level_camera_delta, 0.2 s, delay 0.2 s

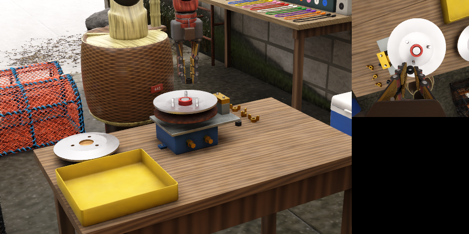R 18 523 1640, 0 100 -1, -98 0 -19, 19. Base. Camera 727, -2 37 93, 100 4 0

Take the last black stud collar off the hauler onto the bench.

R575501566500502499481 B500500500
